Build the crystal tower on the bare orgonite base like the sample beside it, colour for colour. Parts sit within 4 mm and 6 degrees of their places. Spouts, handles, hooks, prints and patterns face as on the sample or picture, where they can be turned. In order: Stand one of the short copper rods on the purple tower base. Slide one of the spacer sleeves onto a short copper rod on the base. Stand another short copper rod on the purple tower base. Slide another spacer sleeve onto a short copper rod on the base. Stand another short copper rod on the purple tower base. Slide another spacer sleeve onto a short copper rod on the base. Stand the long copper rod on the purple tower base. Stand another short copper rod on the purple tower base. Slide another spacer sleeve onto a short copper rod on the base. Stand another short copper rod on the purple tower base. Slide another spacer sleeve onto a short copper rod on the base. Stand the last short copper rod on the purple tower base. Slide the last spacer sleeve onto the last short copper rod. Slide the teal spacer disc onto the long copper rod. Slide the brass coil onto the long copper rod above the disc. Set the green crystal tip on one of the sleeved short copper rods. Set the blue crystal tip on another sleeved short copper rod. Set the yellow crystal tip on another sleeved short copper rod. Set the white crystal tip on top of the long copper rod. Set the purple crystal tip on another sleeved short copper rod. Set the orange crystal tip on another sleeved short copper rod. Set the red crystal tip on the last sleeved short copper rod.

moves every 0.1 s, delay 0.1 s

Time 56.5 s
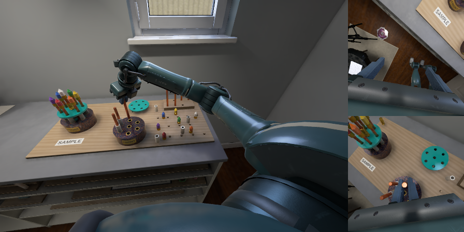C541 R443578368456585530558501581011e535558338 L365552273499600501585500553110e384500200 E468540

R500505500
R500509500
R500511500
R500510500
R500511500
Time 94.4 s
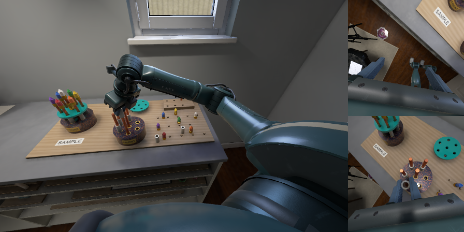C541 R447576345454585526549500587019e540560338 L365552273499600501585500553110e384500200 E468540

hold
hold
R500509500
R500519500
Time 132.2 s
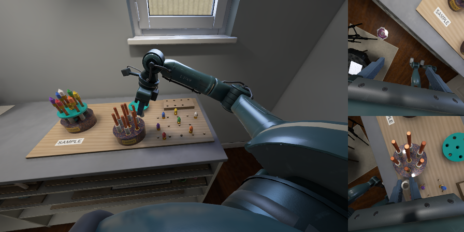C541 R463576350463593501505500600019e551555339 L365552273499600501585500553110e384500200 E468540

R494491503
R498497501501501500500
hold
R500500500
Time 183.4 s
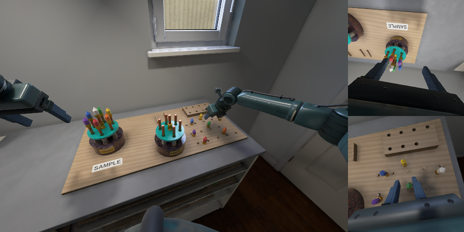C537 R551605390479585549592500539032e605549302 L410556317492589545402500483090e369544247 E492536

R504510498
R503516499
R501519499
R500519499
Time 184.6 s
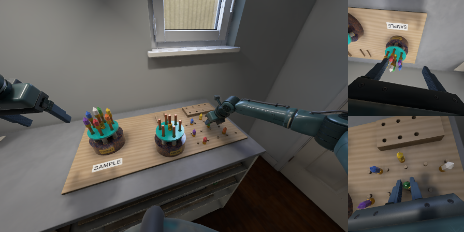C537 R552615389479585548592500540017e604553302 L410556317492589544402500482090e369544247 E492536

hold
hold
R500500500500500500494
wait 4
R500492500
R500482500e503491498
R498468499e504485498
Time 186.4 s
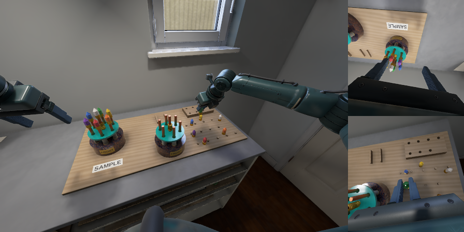C537 R532584380478585548591500541015e602540304 L410556317492589544402500482090e369544247 E492536

R457479480
R457480480
R457480480
R457480479
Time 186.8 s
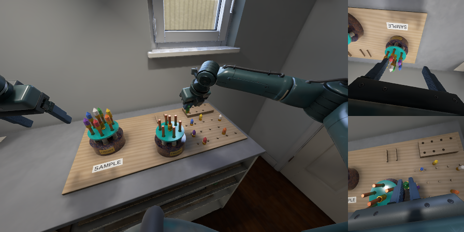C537 R514576371478585548591500541015e593536309 L410556317492589544402500482090e369545247 E492536

R457480479500499500500e470484510
R459487480
R463495483
R476506489
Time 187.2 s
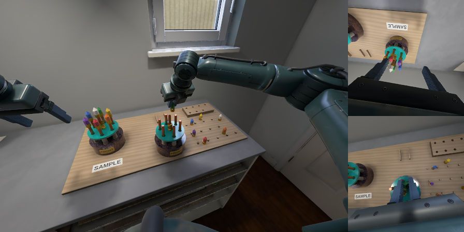C537 R497568362478585548591500541015e581530314 L410556317492589544402500482090e369544247 E492536

R489513495
R498511499
hold
R500501500
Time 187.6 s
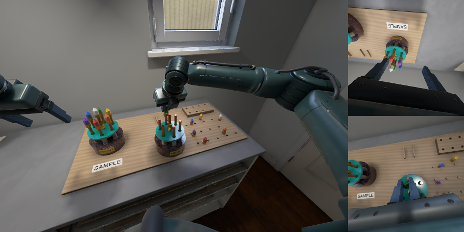C537 R492572360478585548591500541015e576531315 L410556317492589544402500483090e369544247 E492536

hold
hold
hold
R499501507
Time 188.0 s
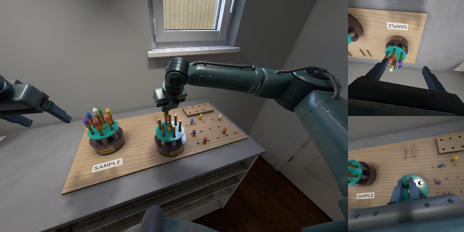C537 R492572360478585548591500541015e576531315 L410556317492589544402500482090e369544247 E492536

R498502514
R498505513
R498508508
R499510504501500500500
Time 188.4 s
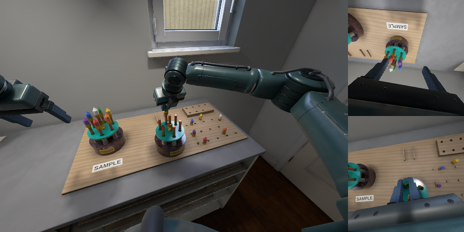C537 R491574365478585548591500541015e574532316 L410556317492589544402500482090e369544247 E492536

R500510501
R500511499
R500512499
R500510499
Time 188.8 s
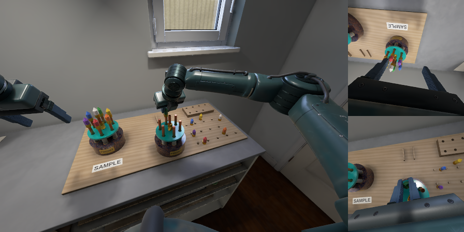C537 R491578366478584549591500541015e574534316 L410556317492589545402500482090e369544247 E492536

hold
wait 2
R500507499
R500509499
hold
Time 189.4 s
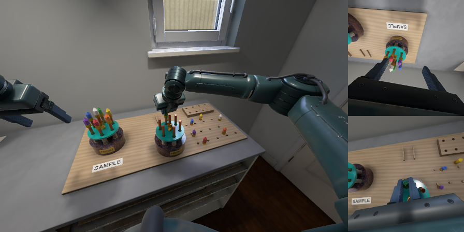C537 R491579366478584549591500541015e574535317 L410556318492589545402500482090e369545247 E492536

hold
R500505500
R500501500
R500500500
R500499500499500500510
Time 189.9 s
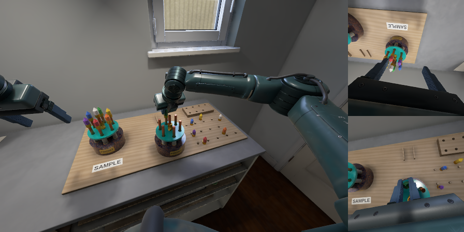C537 R491579365478584549591500541015e574535316 L410556317492589544402500482090e369544247 E492536

R500499500500500500507
hold
hold
hold
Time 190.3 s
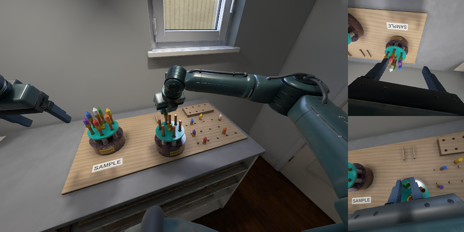C537 R491578365478585549591500541022e574535316 L410556317492589544402500482090e369544247 E492536

hold
R500492500
R501482501
R505473504500502500500e500484498
R511472509499505500500
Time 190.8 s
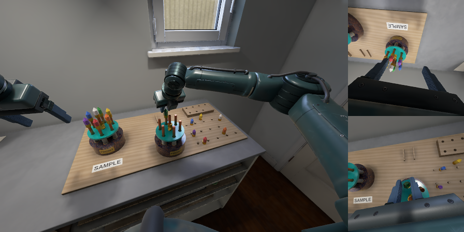C537 R491575365478584549591500542022e574533316 L410556317492589544402500482090e369544247 E492536

R520492517500509500500
R528518524500512500509
R532532528500513500500
R533533528500513500500
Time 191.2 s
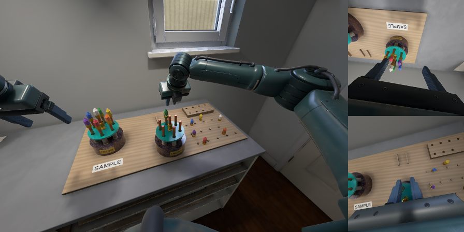C537 R500574373485585551596500528030e577534315 L410556317492589544402500482090e369545247 E492536

R532533526500513500500
R532534526500514499500
R532534527501514499500
R531533526501513500500
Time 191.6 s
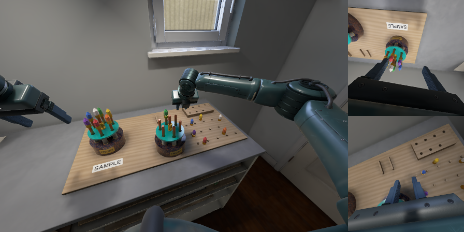C537 R513586383494585552599500511031e579539315 L410556317492589545402500482090e369545247 E492536

R531532525500513500500e499512501
R527530522500511500500
R517526514500507500500
R509521507500504500500
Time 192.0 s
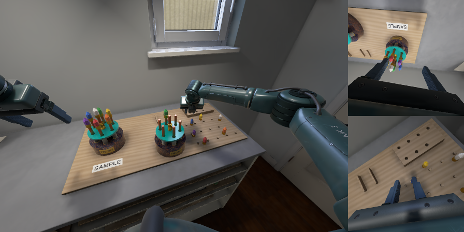C537 R526601395504585553600500492031e578546316 L410556317492589544402500482090e369545247 E492536

R503511502
hold
hold
hold
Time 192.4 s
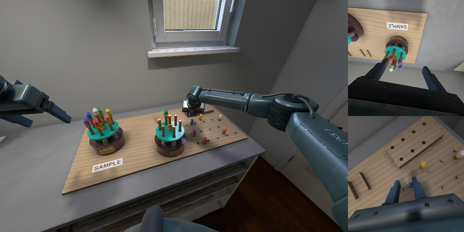C537 R527605396505585553599500490031e578547316 L410556317492589545402500482090e369545247 E492536

R502504499501499500500
R504510497
R504517497500499500500
R502519498
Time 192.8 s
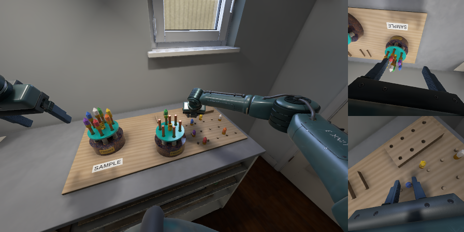C537 R528608395505584553600500491031e579548315 L410556317492589545402500483090e369545247 E492536

R500518499
R500515500500499500500
R500509500
hold
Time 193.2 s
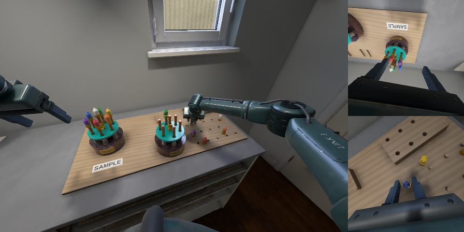C537 R529615395504585553600500492031e579552315 L410556317492589544402500482090e369545247 E492536

hold
R500500500500500500479
hold
hold
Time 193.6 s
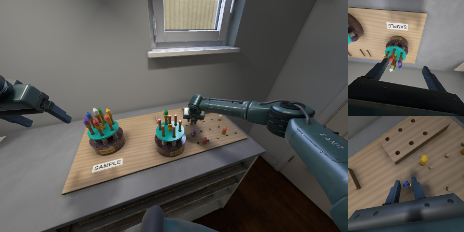C537 R529615395504585553600500492025e579552315 L410556317492589544402500482090e369545247 E492536

hold
hold
hold
R500500500500500500494
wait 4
R500491500
R499481499
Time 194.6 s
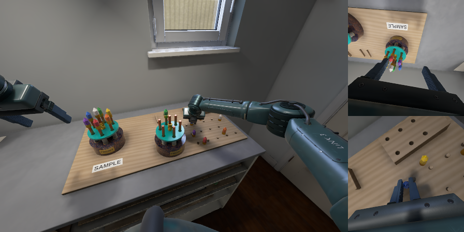C537 R529615395504585553600500492015e579552315 L410556317492589544402500482090e369545247 E492536

R497468497500499500500
R493460493500498500500
R486456486500496500500e506477500
R480459479500493500500e504476499
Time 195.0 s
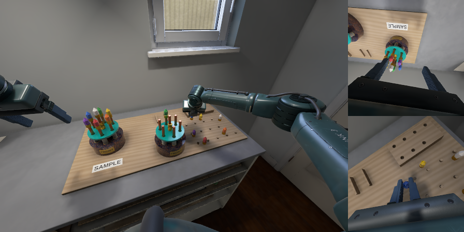C537 R527601392503584553600500494015e581547315 L410556317492589544402500482090e369545247 E492536

R475463474500491499500
R472466471499490500500
R470468470499490500500
R471469470500490500500
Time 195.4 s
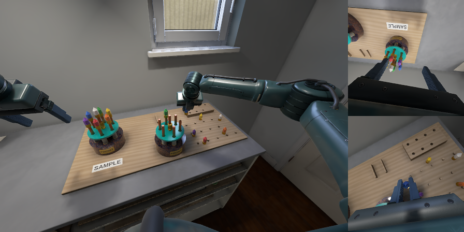C537 R516585381496585553600500507015e582538314 L410556317492589544402500482090e369544247 E492536

R470468469500490500500
R470468469500490500500
R470468469499489500500
R470469469499489500500
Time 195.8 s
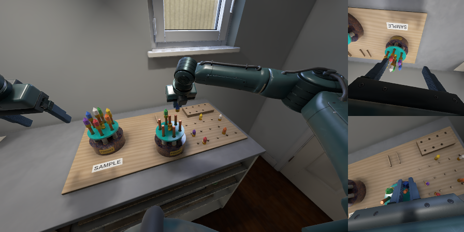C537 R503572368489584552598500522015e580532314 L410556317492589544402500482090e369544247 E492536

R469472468500489500500
R469480467500489500500e486487501
R474502472500491500500e489495502
R480521480500493501500
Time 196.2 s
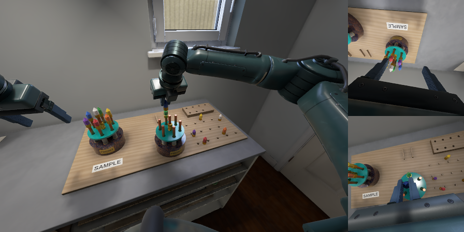C537 R489563353480585550592499538015e573525315 L411556318492589545402500483090e369545247 E492536

R489529489
R496524496
R500513499
hold
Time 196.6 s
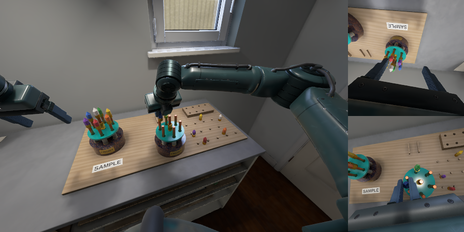C537 R486572350478584549591500541015e572529316 L410556317492589544402500482090e369545247 E492536

hold
hold
R498501506
R495502511
R494504513
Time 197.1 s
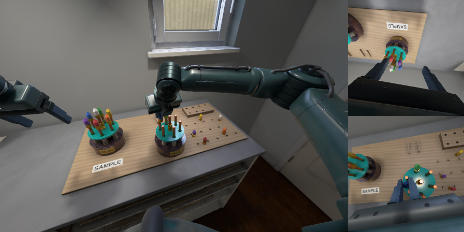C537 R486573351478584549591500541015e572530316 L410556317492589545402500482090e369545247 E492536

R495504512
R497506507
R499507503
R500508500
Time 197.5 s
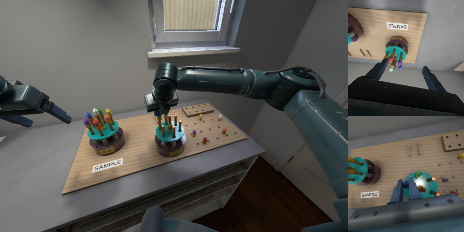C537 R484575356478585549591500541015e570532317 L410556317492589544402500482090e369545247 E492536

R500509499
R500511499
R500511499
R500509499
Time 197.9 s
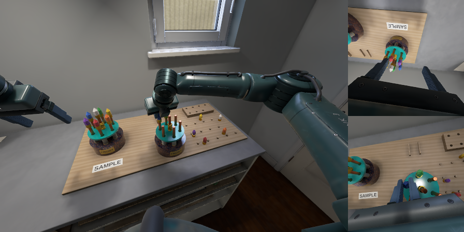C537 R484578356478584549591500541015e570533317 L410556317492589545402500482090e369545247 E492536

hold
hold
R500503500
R500501500
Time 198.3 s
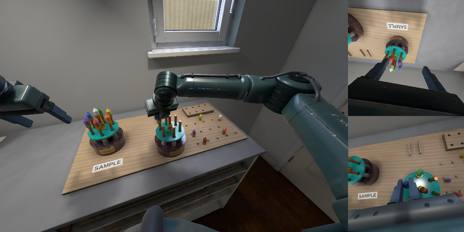C537 R484579356478584550591500541015e570534317 L410556318492589545402500482090e369545247 E492536

R500500500
R500500500499500499510
R500500500499500500507
R500499500500500500500
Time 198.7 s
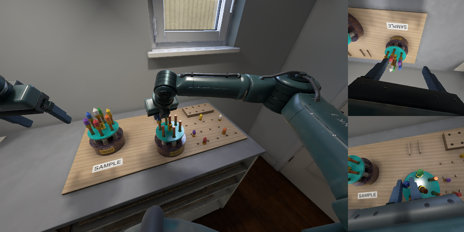C537 R484579356479585548591500541023e570534317 L410556317492589544402500482090e369545247 E492536

hold
hold
hold
R500491500
R501479501
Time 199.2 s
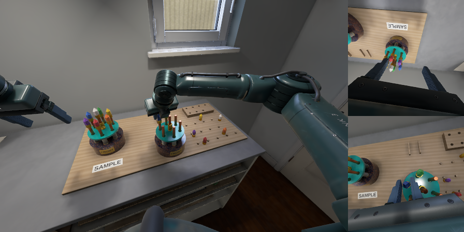C537 R484579356478585549591500541022e570534317 L410556317492589544402500482090e369545247 E492536

R504465504
R509461509501500500500
R521477520502500501500e515490495
R533502530502501501509
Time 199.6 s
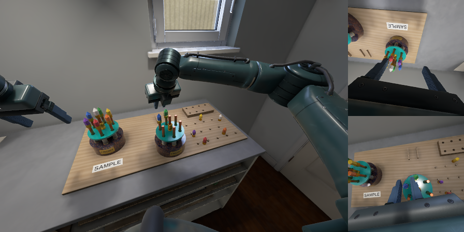C537 R487565358478584550591500541022e571528316 L410556317492589545402500482090e369545247 E492536

R539519536503501501500
R538525535503501501500
R537527534503500502500
R537527534503500502500
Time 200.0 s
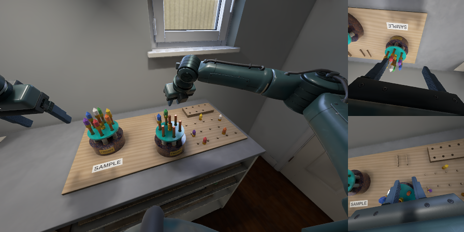C537 R502572373477582553592500540031e582532314 L410556317492589544402500483090e369545247 E492536

R537528534503501501500
R537528533503501501500
R537527534503501501500
R536526534503501501500e510513495
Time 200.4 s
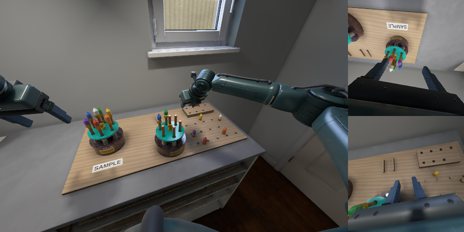C537 R518584387476579557592500539031e590541311 L410556317492589545402500482090e369545247 E492536

R536526533503501502500e508511496
R536527533503501502500
R535526532503501501500
R532525530503501501500
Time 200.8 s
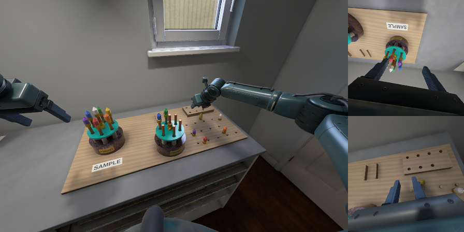C537 R536595403475576560593500538031e593547310 L410555317492589545402500483090e369544247 E492536

R522524521
R512521511
R504512503501500500500
hold
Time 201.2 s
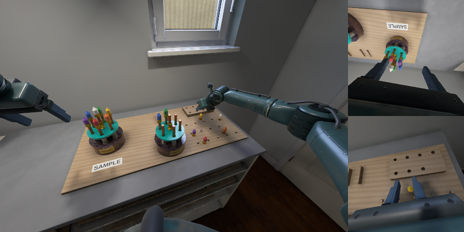C537 R542603409475575562593500537031e591552310 L411555317492589545402500483090e369544247 E492536

R500500500
hold
R500501500
R502505498
R504510497500501500500
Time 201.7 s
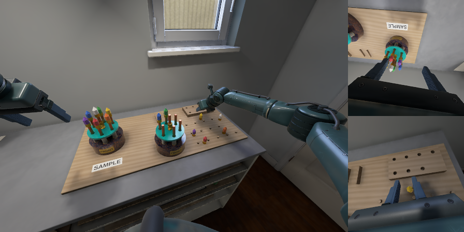C537 R542604409475574562593500537031e592553310 L410555317492589544402500482090e369544247 E492536

R504515497
R503519498
R502519499
R500515500
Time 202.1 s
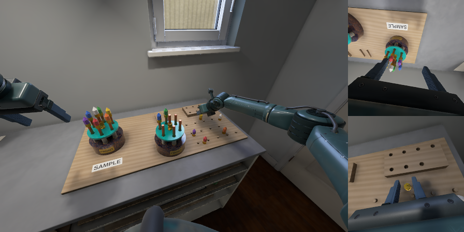C537 R544610408476574562593500536031e592555309 L410555317492589544402500482090e369544247 E492536

R499508500
hold
hold
R500500500500500500479
hold
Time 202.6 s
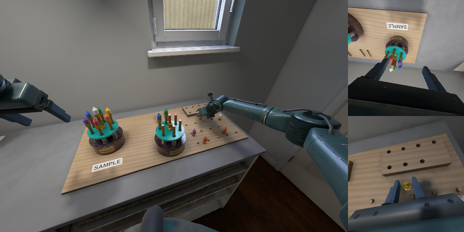C537 R544613408476574563593500537031e592557309 L410555317492589544402500482090e369544247 E492536

hold
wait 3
R500500500500500500494
hold
hold
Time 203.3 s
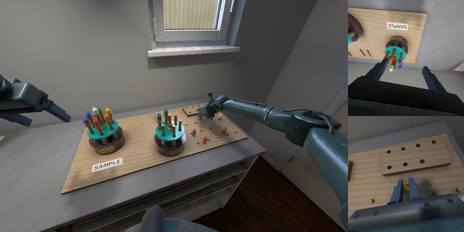C537 R544613408476574563593500537015e592557309 L410555317492589544402500482090e369544247 E492536

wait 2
R500492500
R499482499
R495470494
R490465487e510481497
R482465477e513479494
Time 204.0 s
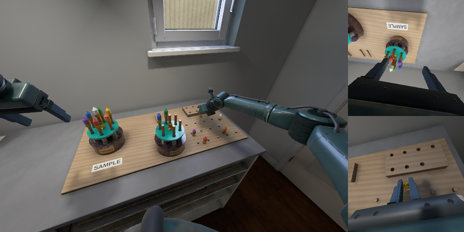C537 R543607407476574563593500536015e593554309 L410555317492589544402500482090e369544247 E492536

R476470469500499500500
R473474465
R473474465499499500500
R472474464499499500500
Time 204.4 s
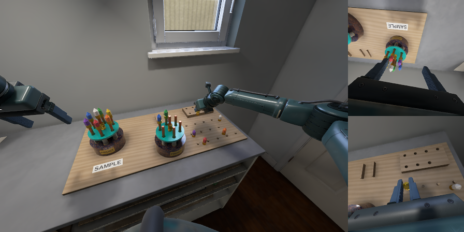C537 R534595395475574563593499537015e598548307 L410557318492589545402500482090e369545246 E492536

R472475465500498500500
R471474465
R472475465
R471474465500499500500
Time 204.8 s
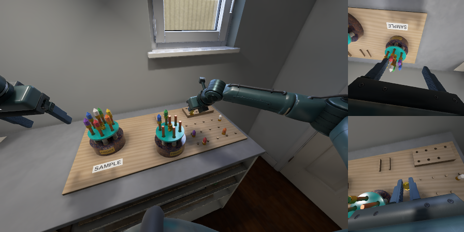C537 R522584380474574562592500539015e599544306 L410557317492589544402500482090e369545246 E492536

R472475465e490483505
R473476466499499500500e490483505
R476479469499498500500
R483491478
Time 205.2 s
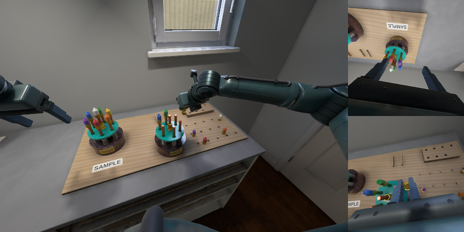C537 R510573365473574562592500540015e596537308 L410556317492589544402500482090e369544247 E492536

R489503486
R495506494
hold
R500500500
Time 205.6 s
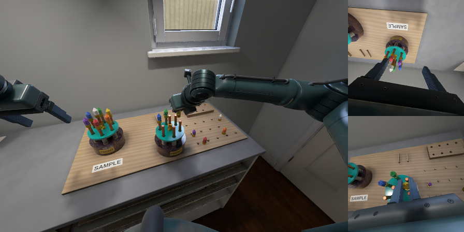C537 R505572358473574561591500541015e593536309 L410556317492589544402500482090e369545247 E492536

hold
R500501501
R497501506
R495502511
R493503514
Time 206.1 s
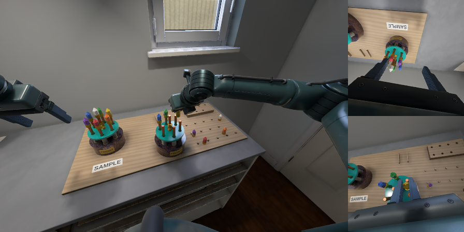C537 R504572360472574561591500541015e592536310 L410556317492589544402500482090e369545247 E492536

R493504514
R496505510
R499507504
R500509500
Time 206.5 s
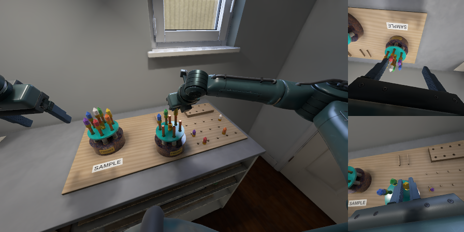C537 R502574365473575561591500541015e589537311 L410556317492589544402500482090e369545247 E492536

R499510499
R500511499
R500511499
R500509500500500500500
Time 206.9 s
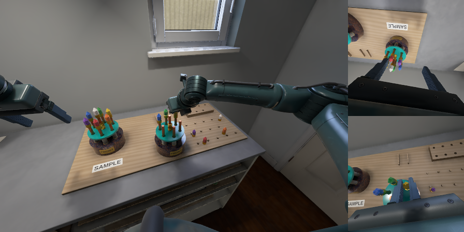C537 R502578365472574561591500541015e589539312 L410556317492589545402500482090e369545247 E492536

hold
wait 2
R500503500
R500501500
R500500500
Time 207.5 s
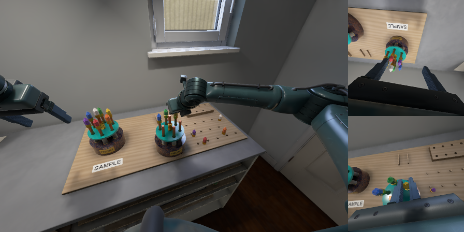C537 R502578365472574562591500541015e589539312 L410556317492589545402500482090e369545247 E492536

R500500500499500500510
R500500500500500500507
hold
hold
